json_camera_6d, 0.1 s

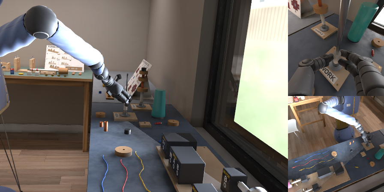R -114 31 1746, 43 59 68, 74 20 -64, 12, tips 0 -17 175, 15 17 178, -15 17 178. Base. Camera 529, 7 -97 -22
{"arm": {"position": [-0.114, 0.031, 1.746], "rotation": [0.517, -0.784, 0.343, 0.737, 0.204, -0.644], "gripper": 0.012, "thumb": [0.000, -0.017, 0.175], "index": [0.015, 0.017, 0.178], "middle": [-0.015, 0.017, 0.178]}, "base": [0.000, 0.000, 0.000]}

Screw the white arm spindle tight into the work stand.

{"arm": {"position": [-0.115, 0.032, 1.746], "rotation": [0.592, -0.761, 0.266, 0.623, 0.222, -0.750], "gripper": 0.000, "thumb": [0.000, 0.008, 0.162], "index": [0.015, -0.003, 0.168], "middle": [-0.015, -0.004, 0.168]}, "base": [0.000, 0.000, 0.000]}
